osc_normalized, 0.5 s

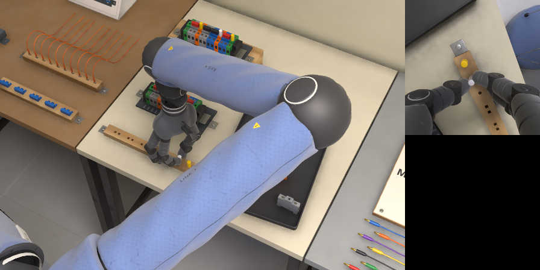R 602 26 859, -4 -3 -100, -98 20 4, 18, tips 0 -15 177, 15 9 176, -15 42 178. Base. Camera 27 -706 2181, 40 44 -80, 72 -69 -2

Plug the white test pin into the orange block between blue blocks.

[0.012, 0.013, 0.136, 0.000, 0.000, 0.000, 0.99, 0.000, 0.000, 0.000, 0.000, 0.000, 0.000, 0.000, 0.000, 0.000, 0.000, 0.000, 0.000]
